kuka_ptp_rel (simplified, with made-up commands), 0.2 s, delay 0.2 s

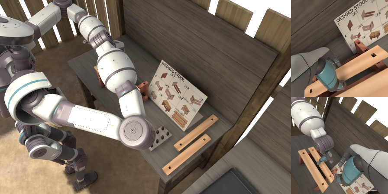R joints 119 64 -79 140 83 -78 54, 483 -143 480, 1 0 -100, 91 42 0, 16, tips 21 32 153, 23 84 155, 8 54 93. L joints 108 32 -105 118 64 -77 92, 574 -11 210, -27 0 -96, -96 -1 27, 55, tips 22 -20 153, 30 -96 155, 6 -95 154. Torso joints 531. Base. Camera 52 -949 1323, 37 48 -79, 79 -62 0

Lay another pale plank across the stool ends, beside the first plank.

R: PTP_REL {A1 -0.01, A2 0.05, A3 0.00, A4 0.03, A5 0.01, A6 0.02, A7 -0.02}
L: PTP_REL {A1 -0.06, A2 0.26, A3 0.05, A4 1.21, A5 -0.29, A6 -0.42, A7 0.90}
L: GRIP(54.6)
